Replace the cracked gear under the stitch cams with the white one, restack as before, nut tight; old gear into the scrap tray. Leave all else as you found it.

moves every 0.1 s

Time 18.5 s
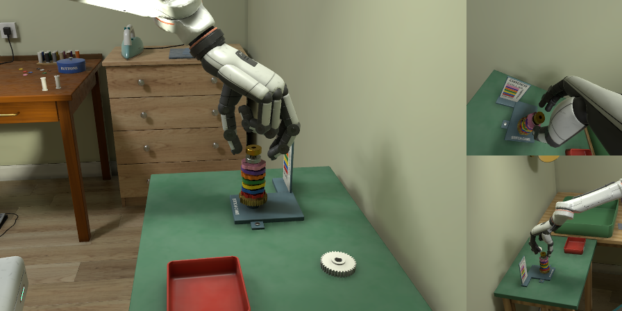C523 R510580448500600500598500478049t522531677i534601678m509602678r486557593l470556584e390501395

R496498502t500504500i500496500m500495500r500500501
R498499501t500503500i500495500m500495500
Rt500503500i500495499m500496500
Rt499500500i500499500m500499500
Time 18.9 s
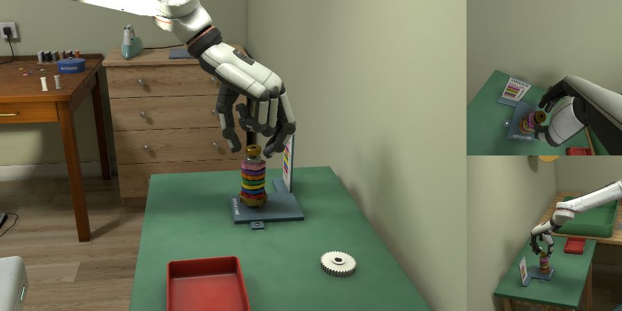C523 R509580449500600500598500478041t522534676i534597678m509597678r486557594l470556585e390501395

Rt500504500i500498500m500498500r500501498l500500499
Rt500502500i500497500m500497500r499500500l499500500
Rt500507500i500492500m500491500l500500501
Rt500511500i500489500m500489500r500500501l500500501
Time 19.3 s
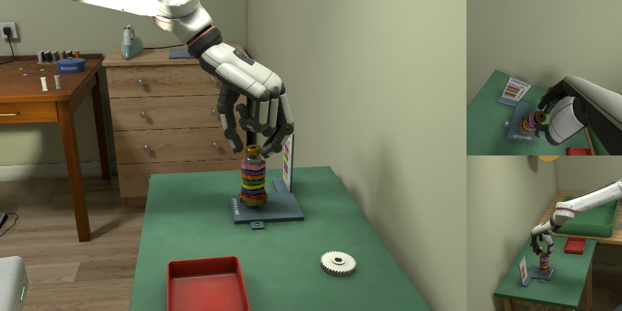C523 R509580449500600500598500478030t522539676i534591678m509591678r485557594l470556585e390501395

Ri500494500m500495500
Rt500503500i500495500m500496500
Ri499498499m500499499r500500499l501500499
Rt500505498i499496498m500496498r500500496l501500497
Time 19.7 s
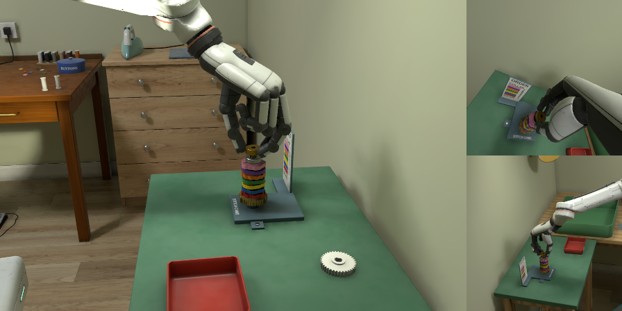C523 R509580449500600500598500478022t521543677i534587678m509586678r486557594l470556585e390501395

Rt501511497i499495498m500495498l501500496
Rt501511497r500500496l501501496
Rt501511497i499494499m500495499r500500496l501501496
Rt500507498i499495499m500496499r500500496l501501496
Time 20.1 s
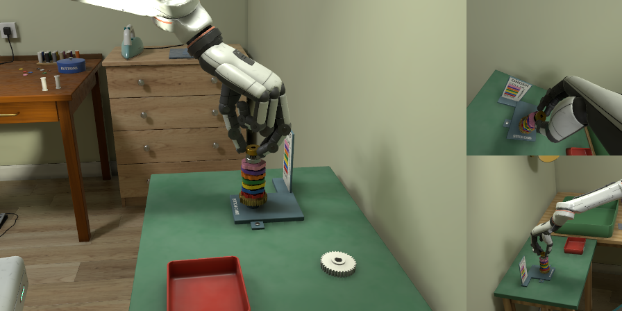C523 R509580449500600500598500478020t522545676i534587678m509585678r486557588l470557579e390501395

Rr500501496
Rr500501496l500500497
Rm500497499r500501496l500500497
R499493499
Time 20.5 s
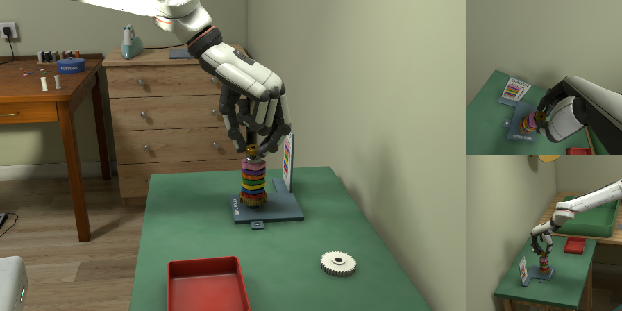C523 R509580449500600500598500478020t522544676i534587678m509585678r487558583l470557575e390501395

R499486498r499501497l500501497
R496484493
R492488486
R485492474t501508498m499496498r500502499l500502499
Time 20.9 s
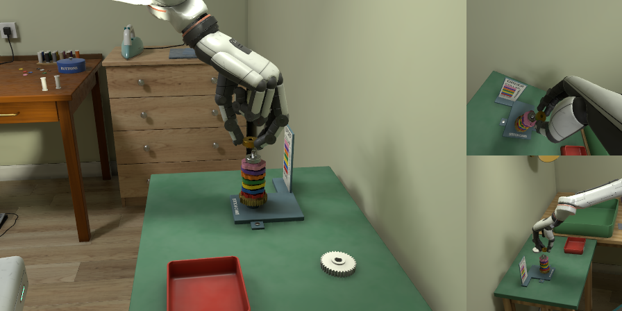C523 R507575445500600500598500478020t521544676i534587678m509585678r486558581l469558573e387501393

R480495464t501510498i499494499m499495498
R477502459t501511497i499493498r500502499
R477511460r499502499
R481526466
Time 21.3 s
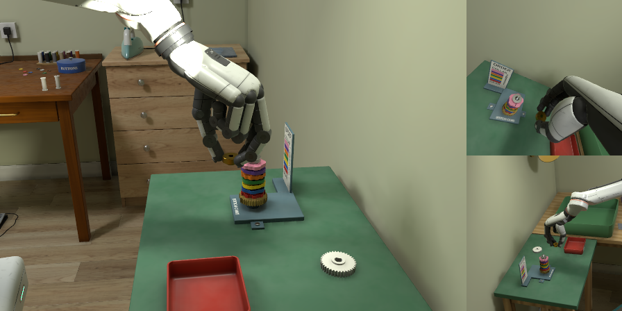C523 R498578428501600501598500478020t521545676i534586678m508585678r486561579l469560572e374500385

R486539474i499494498
R490549483
R494551490
R497546495
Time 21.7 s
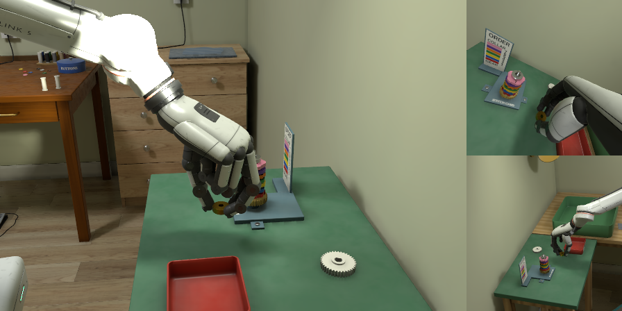C523 R494599421500600500598500478019t522545676i534586678m508585678r485561579l469560572e371500384

R499537498
R500525500
R500516500
R499510500
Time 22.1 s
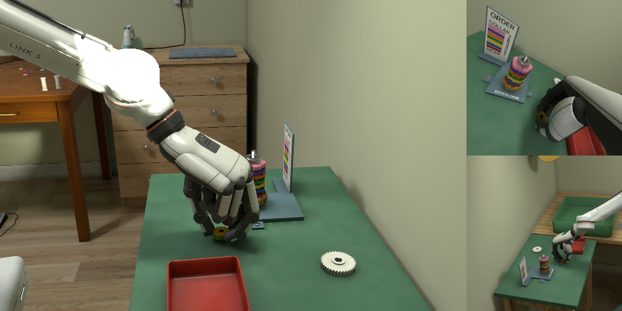C523 R494609421500600500598500478019t522545676i534586678m508585678r485561579l469560572e375500386

R499508500
R500505500
hold
hold
R500500499
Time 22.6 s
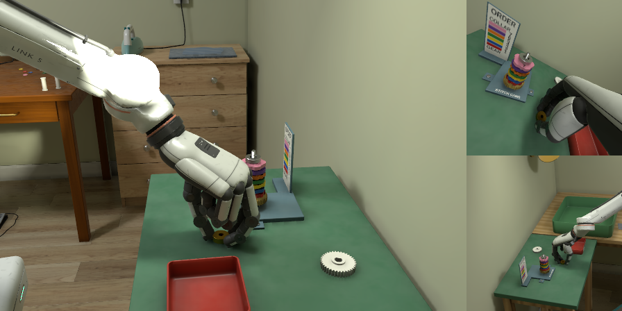C523 R494611421500600500598500478019t521545676i534586678m508585677r485561579l469560572e376500387

R500498499t501508498i499496499m500497499
Rt500503500i500499500m500499500
Rt500499500i500501500m500501500
Rt500499500i500501500m500501500
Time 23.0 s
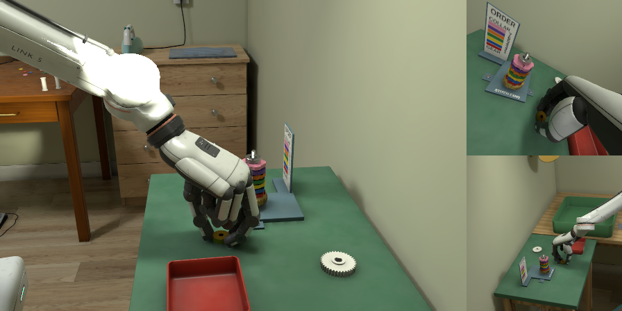C523 R494610421500600500598500478022t521543676i534587678m508586678r485561579l469560572e376500387

Rt500498500i500502500m500502500
Rt500498500i500502500m500502500
Rt500496500i500505500m500506500r500499502l500499502
Ri500505500m500506500l500500504
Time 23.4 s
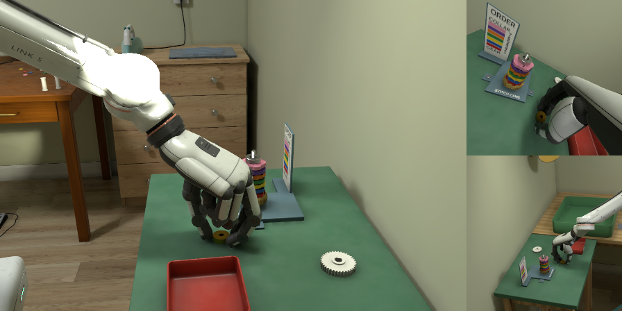C523 R494610421500600500598500478030t521540676i534591678m508590678r486560581l469559573e376500387

Rt500498500m500505500r500497508l500498505
Rr500498505l501497508
R499498499t500498500i499502500m501503500r501496506l501498505
R499490500t500493500i499508500m501508500r500498505
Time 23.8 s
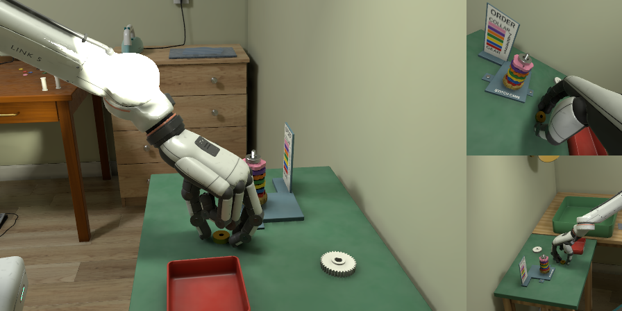C523 R494610421500600500598500478036t521538676i534595678m509595678r486556588l469557581e376500386

R500479500t500489500i500511500m500511500l501500502
R501466500i500509500m500509500r500500503
R501457502r500501502l500500502
R503450506r500501502l500499502
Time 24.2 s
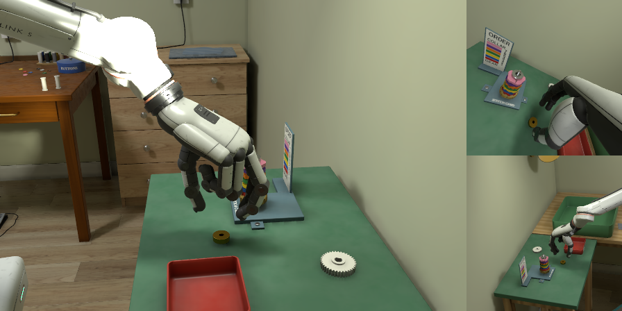C523 R495594422501600500598500478056t521528676i533605678m509605678r486556592l469557583e371500384

R505448510r500501502
R510453518l501499501
R515463526500500500500
R521478535
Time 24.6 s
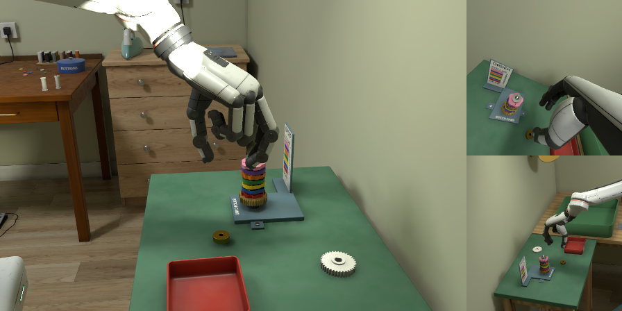C523 R500576431501600500597499478057t521527676i533605678m509606678r486557594l470556584e373500385

R523491540499500499500
R522500539
R519504533
R513508521501499499500
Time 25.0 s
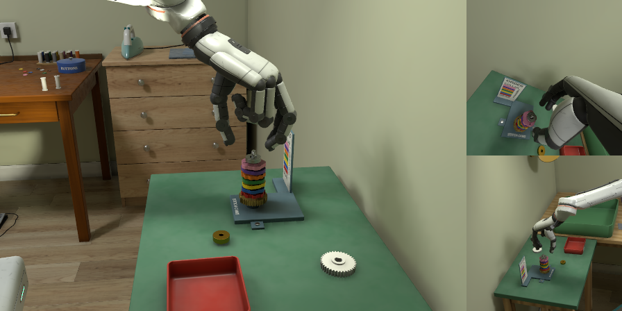C523 R509576447501600498598498478057t521527676i533605678m509606678r486557594l470556584e387500393

R506513511
R501521503
R500529500501500499500
R500529499
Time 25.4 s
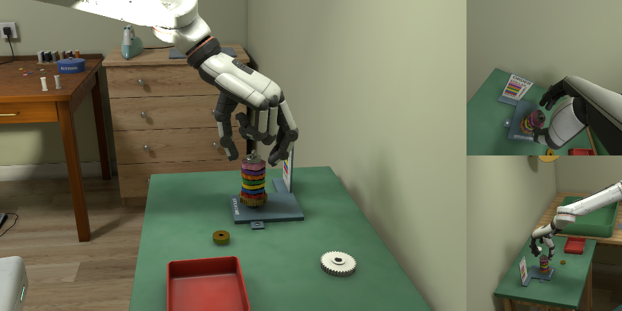C523 R510586449502600499598498478057t521527676i533605678m509606678r486557594l470556584e390501395

R499524499
R499517499
R499512499
R500505499
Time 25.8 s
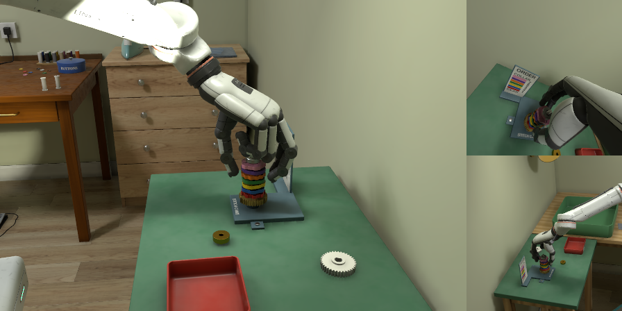C523 R510593449502600500598498478057t521527676i533605678m509606678r486557594l470556584e392501396

hold
hold
R499499499t500502500i500497500m500497500
Rt500508500i500491500m500491500
Rt500511500i500488500m500488500
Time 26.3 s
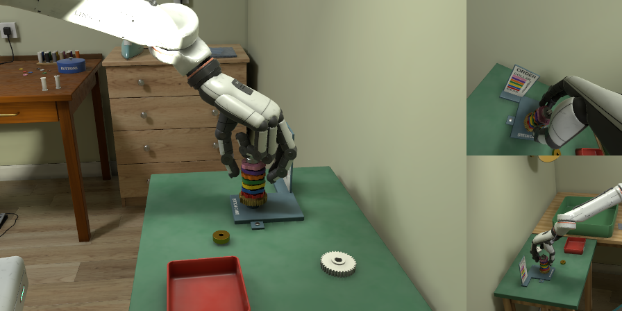C523 R510593449502600500598498478050t521530676i533602678m509602678r486557594l470556584e392501396

Rt500511500i500494500m500494500
Rt500497500i500499500m500495500
Rt501502499i500497499m500498499r500500499
Rt501508498i499494498m500496498r500500496l500501497
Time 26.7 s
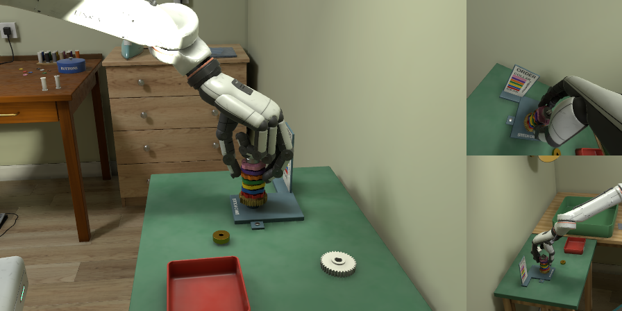C523 R510593449502600500598498478041t521533676i534596678m509595678r486557593l470556584e392501396

Rt501514498i499493499m500496498l501500496
Rt501513498i499494499r500500496l501501496
Rt501513498i499493499m500495499r500500496l501501496
Rr500500496
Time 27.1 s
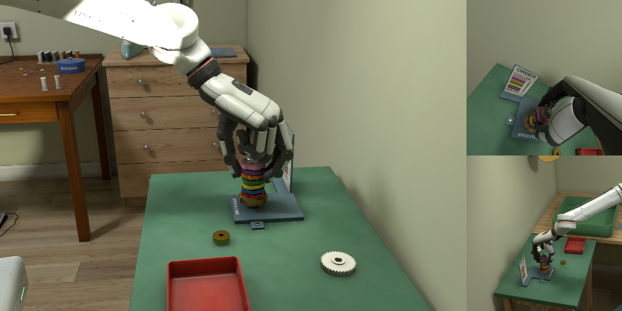C523 R510593449502600500598498478039t521535677i533596678m509595678r486557588l470557579e392501396

Rr500501496l500501497
Rr500501496l500501497
R499498499
R499493499r499501496l500501497
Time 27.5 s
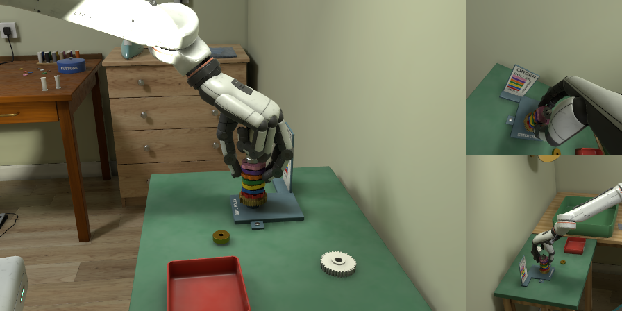C523 R510593448502600500598498478039t521535677i533596678m509595678r486558583l470558575e392501396

R500486499
R500477499
R499471499r500502498l500501498
R499470499
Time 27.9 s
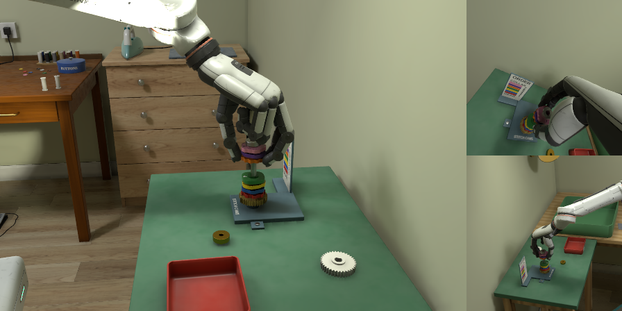C523 R510583448503600500598497478039t521534677i533596678m509595678r486559580l469560573e390501395

R499475499
R498483496r499502499
R495489492
R491493483
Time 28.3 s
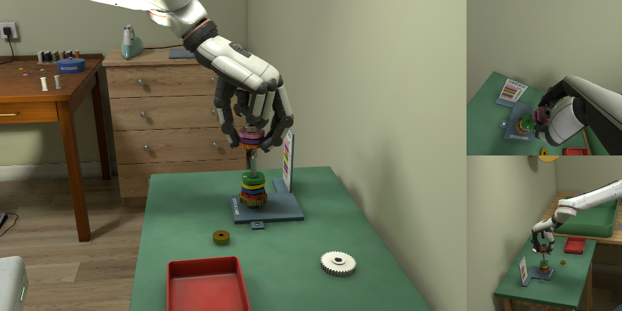C523 R508577446502600500598498478039t521535677i533596678m509595678r485561579l469560572e388501394

R486494475
R482496468
R480499464
R480507466
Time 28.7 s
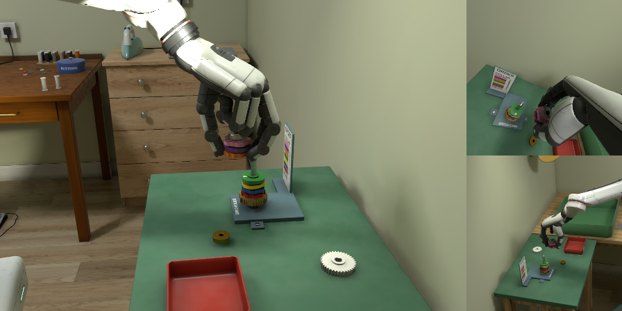C523 R501576432503600500598497479039t521535677i533596678m509595678r485561579l469560572e377500387

R482516470
R486529475
R489538480
R492544487
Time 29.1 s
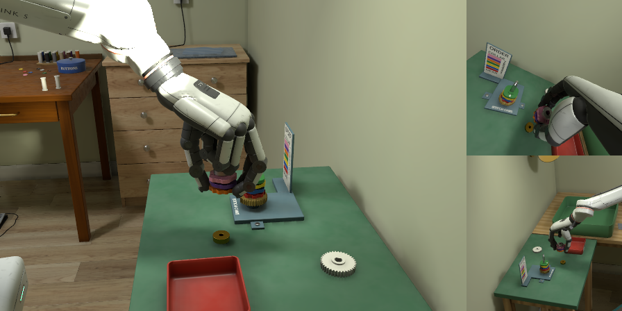C523 R495590423502600500598498479039t521535677i533596678m509595678r485561579l469560572e369500383

R496543492
R498537496
R498529498
R499519499
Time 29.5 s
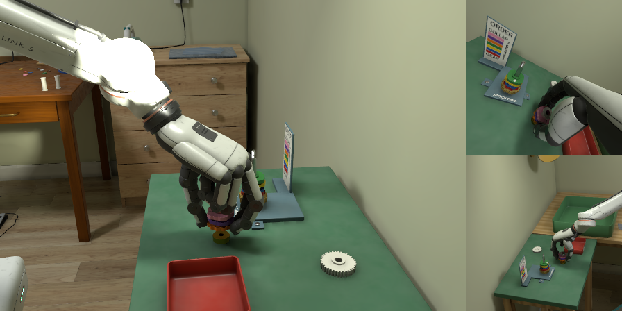C523 R494605421502600500598498478039t521535677i533596678m509595678r485561579l469560572e372500385

R500513500
R500509500
R499506499t500509498i500495499m500496499
R500503499t500503500i500498500m500499500
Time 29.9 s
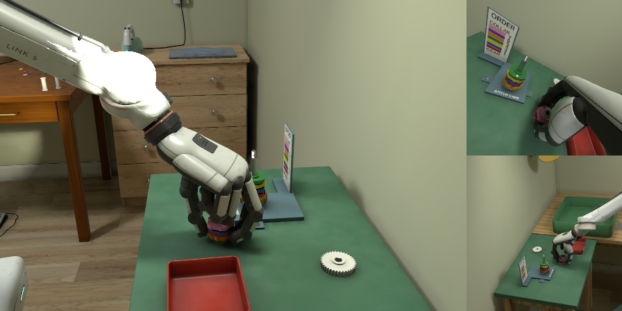C523 R494609421502600500598498479040t521534677i534596679m509595678r485561579l469560572e374500386

Rt500499500i500501500m500501500
Rt500499500m500501500
Rt500499500i500502500m500502500
Rt500498500i500503500m500503500
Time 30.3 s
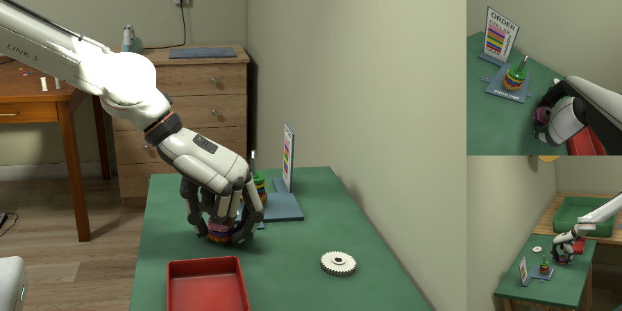C523 R494609421502600500598498478044t521532677i534598679m509597678r485561579l469560572e375500386

Rt500495500i500507500m500507500r500499502l500499502
Rt500494500i500508500m500508500l501496504
Rt500496500r500497509l502495506
Rr500498506l501499505
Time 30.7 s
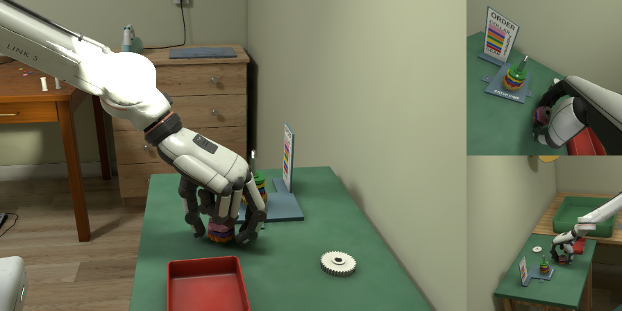C523 R494609421502600500598498478057t521527677i534606679m509606679r486558585l469555577e375500386

Ri500500499r501496506l501500504
Rr500498505l501500502
Rl500500502
Rt501501500l500500502
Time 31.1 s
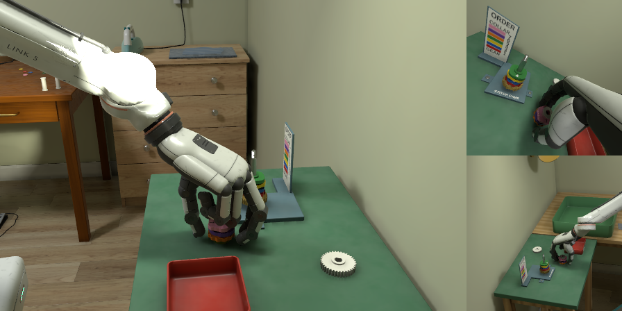C523 R494609421502600500598498478058t521527677i534606678m509606679r486556591l469556581e375500386

Rr500501502l500500502
Rr500501502l501500502
Rr500501502l501500503
R499498500
R499490500
R500480500
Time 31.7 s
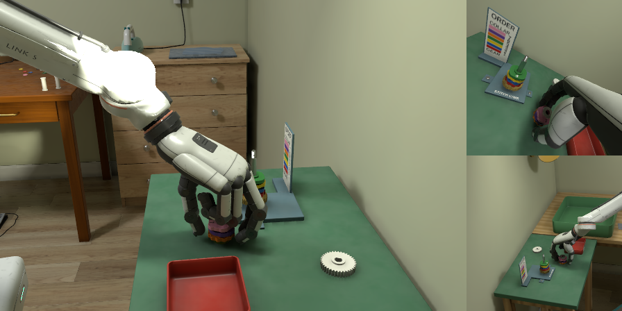C523 R494608421502600500598498478057t521527677i534606678m509606679r486557594l470556584e374500386

R500468499
R500458500
R502451503
R505449508
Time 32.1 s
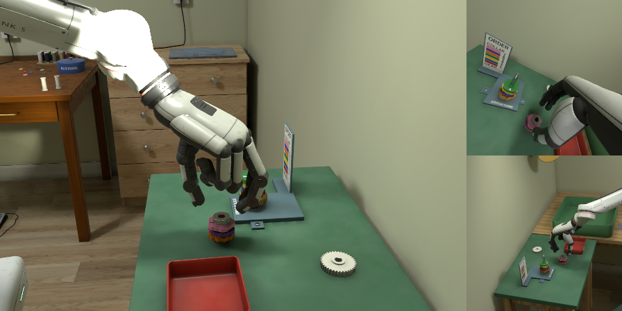C523 R495591422503600500598497478057t521527677i534606678m509606679r486557594l470556584e368500383

R509455517
R514464525
R520479535
R524491541
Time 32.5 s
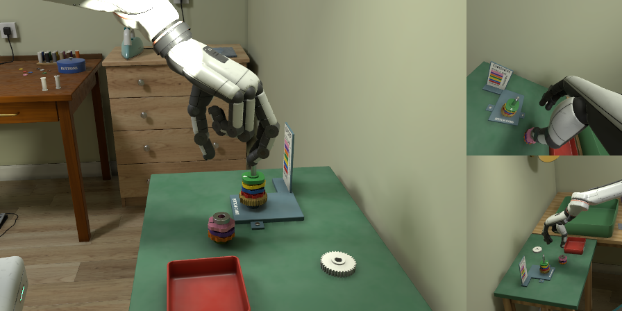C523 R500575432503600500598497478057t521527677i534606678m509606679r486557594l470556584e375500386

R523500540
R520503534
R513507523
R507511513
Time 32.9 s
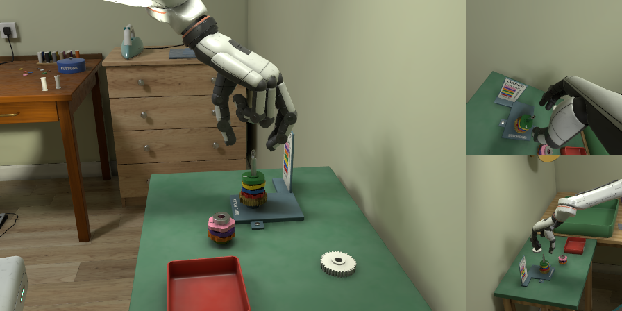C523 R509576447502600499598498478057t522527677i534606678m509606679r486557594l470556584e388501394

R503518505
R501526500
R499535498
R499539499
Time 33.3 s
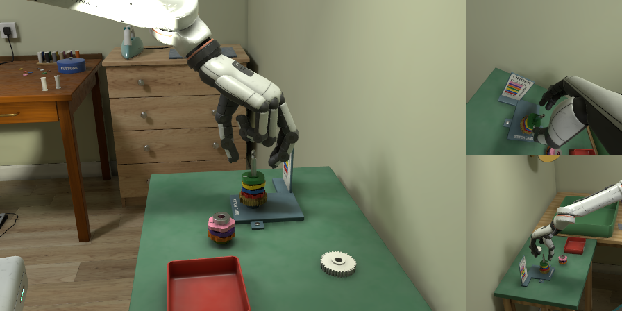C523 R510587448502600499598498478057t522527677i534606678m509606679r486557594l470556584e391501396

R499533499
R499525499
R499516499
R499510499
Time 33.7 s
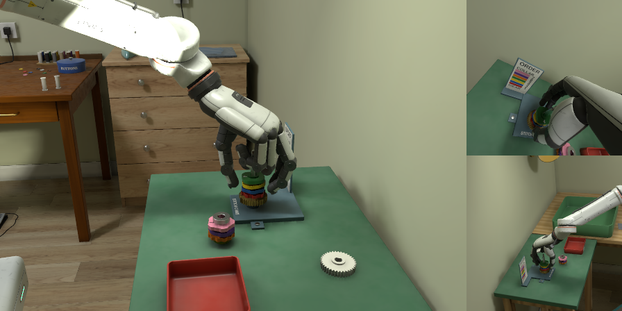C523 R510599449502600500598498478057t522527677i534606678m509606679r486557594l470556584e393502397

R500504499
hold
hold
R499499499t500503499i500498500m500496499
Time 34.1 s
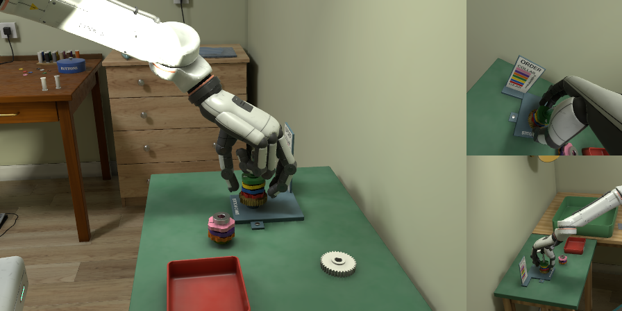C523 R510601448502600500598498478057t522527677i534606678m509606678r486557594l470556584e394502397

Rt500509499i500492500m500490499
Rt500512500i500489500m500487500
Rt500510500i500489500m500495500
Rt500496500i500496500
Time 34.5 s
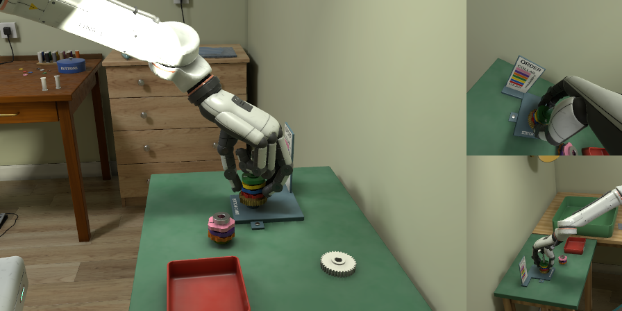C523 R510601448502600500598498478040t521535677i534596678m509597678r486557594l470556584e393502397

Rt500502499i499500500m499497499
Rt501507498i499499499m499494498r500500497l500500498
Rt501514498i499496499m500493498r500500496l501500496
Rm500494498r500500496l501501496
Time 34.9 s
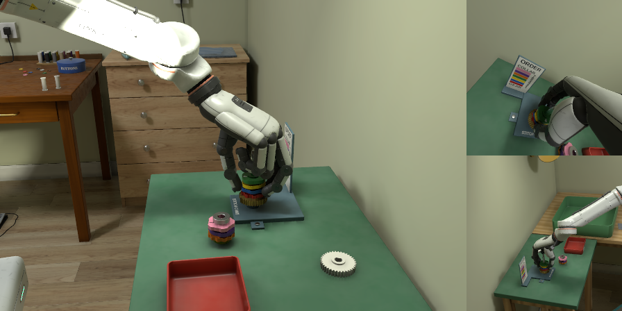C523 R510601448502600500598498478039t522535676i533596678m509595678r486557591l470556581e394502397

Ri500495499r500500496l501501496
Rm500493498r500500496l501501497
Rr500501496l501501497
Ri499495499r500501496l500501497
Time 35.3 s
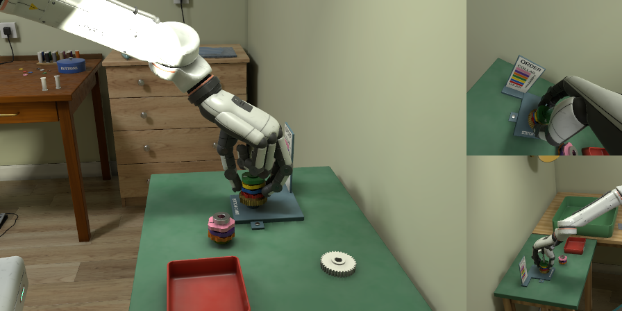C523 R510601448502600500598498478039t522535677i534596678m509595678r486557586l470558577e394502397

R500498499
R500493499t500512497r500501496l500501497
R499485499
R499475500r499501497l500501497
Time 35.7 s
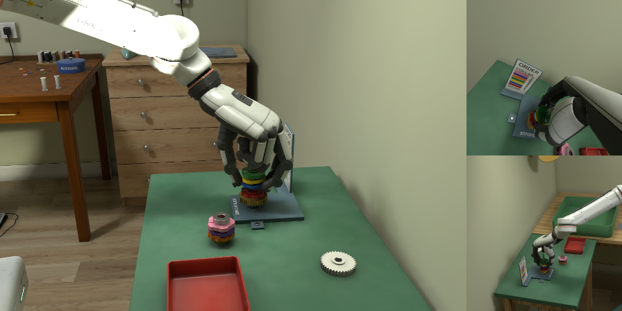C523 R510597448502600500598498478039t521535676i534596678m509595678r486558582l469559574e393502397

R500468500
R500465499r499502498
R499465499
R499470499
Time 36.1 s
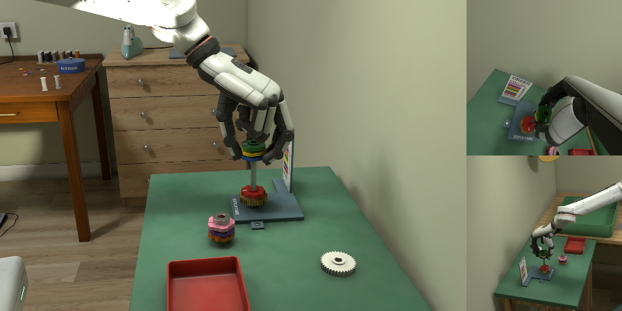C523 R510582448503600500598497478039t521535676i534596678m509595678r485560580l469559572e390501395

R499477499
R497485495
R494489489
R489493480
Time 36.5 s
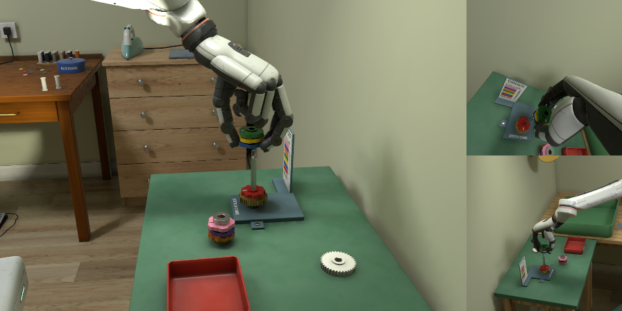C523 R508576445502600500598498478039t521535676i534596678m509595678r485560580l469559572e387500393

R484496472
R480498465
R478501461
R479509463
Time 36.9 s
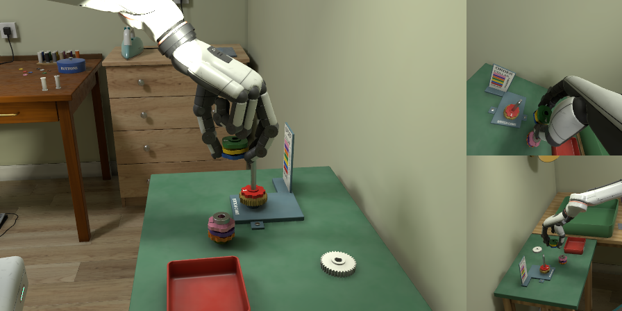C523 R500576430503600500598497479039t521535676i534596678m509595678r485560580l469559572e375500386

R482518469
R487529477
R491535484
R495534491
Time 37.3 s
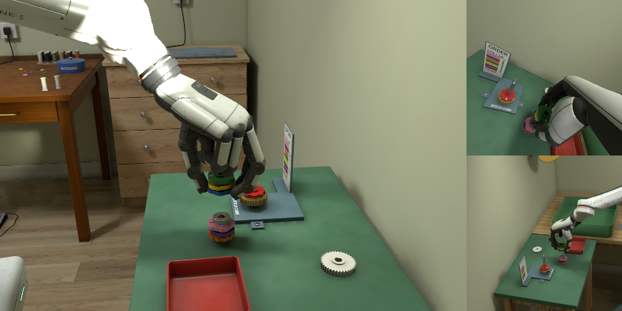C523 R494589421502600500598498479039t521535676i534596678m509595678r485560580l469559572e368500383

R497529496
R499521498
R499514499
R500509500
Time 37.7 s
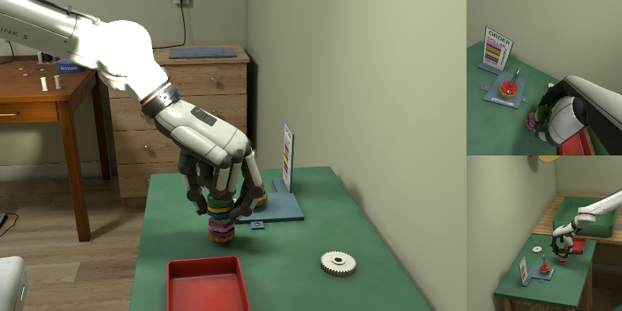C523 R494598421502600500598498478039t521535676i534596678m509595678r485560580l469559572e370500384

R500507500t501509498i500496499m500495498r500501500
R500503500t500503500i500499500m500498500
Rt500499500i500501500m500501500r500499500
Rt500499500i500502500m500501500r500499500
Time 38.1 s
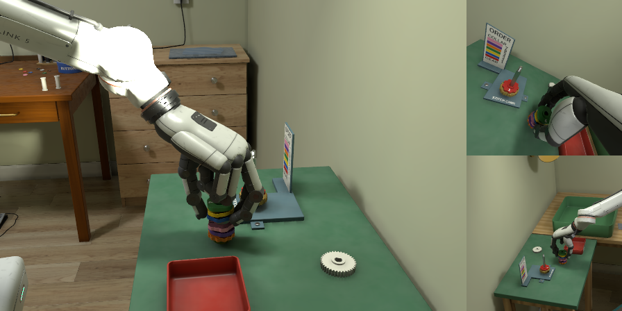C523 R494600421502600500598498478041t521534677i534597678m509596678r486560580l469559572e371500384

Rt500499500i500502500m500502500
Rt500498500i500503500m500502500
Rt500495500i500506500m500507500r500500502l500499502
R500500499t500494500i500507500m500508500r500497504
